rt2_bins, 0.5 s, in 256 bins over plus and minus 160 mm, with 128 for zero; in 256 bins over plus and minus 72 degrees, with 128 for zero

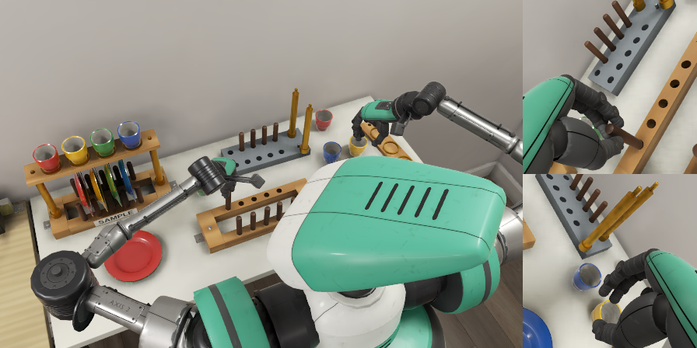R 461 -318 986, 1 0 -100, 86 50 0, 26, tips 15 26 124, 24 67 125, 6 67 125, -10 40 66, -22 39 59. L 469 66 945, -1 -1 -100, -87 50 1, 4, tips 15 -38 124, 25 -59 126, 6 -54 125, -10 -42 56, -22 -42 51. Base. Camera -208 277 1946, 55 -25 -80, -39 -92 2

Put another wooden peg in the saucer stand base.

0 128 128 128 128 128 128 187 128 128 128 128 128 128 128 128 128 128 128 128 128 128 128 127 131 114 128 128 128 255 128 128 128 127 129 128 128 127 129 128 128 128 128 128 128 128 128 128
